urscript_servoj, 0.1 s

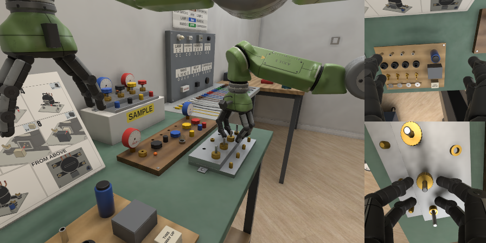R joints -7 -13 19 98 134 129 148, 399 -160 28, 0 0 -100, 99 -14 0, 34, tips 18 -25 147, 18 25 146, -18 23 146, -18 -23 146. L joints 16 -2 77 35 125 142 -161, 529 323 213, 0 0 -100, 0 -100 0, 126, tips 18 74 147, 18 -74 147, -18 -74 147, -18 74 147. Torso joints 845. Base. Camera 156 473 323, 55 -76 -35, -81 -59 0
servoj([-0.1169, -0.2322, 0.3240, 1.7106, 2.3311, 2.2563, 2.5838]) # right
rq_move(186) # right
set_thumb([0.018, -0.025, 0.147]) # right
set_index([0.018, 0.025, 0.146]) # right
set_middle([-0.018, 0.023, 0.146]) # right
set_ring([-0.018, -0.023, 0.146]) # right
servoj([0.2728, -0.0406, 1.3516, 0.6051, 2.1766, 2.4732, -2.8077]) # left
rq_move(0) # left
set_thumb([0.018, 0.074, 0.147]) # left
set_index([0.018, -0.074, 0.147]) # left
set_middle([-0.018, -0.074, 0.147]) # left
set_ring([-0.018, 0.074, 0.147]) # left
set_torso([0.845])
set_base([0.000, 0.000, 0.0000])

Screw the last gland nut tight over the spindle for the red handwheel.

servoj([-0.1225, -0.2477, 0.3782, 1.7269, 2.2655, 2.3539, 2.5066]) # right
set_middle([-0.018, 0.024, 0.146]) # right
set_ring([-0.018, -0.024, 0.146]) # right
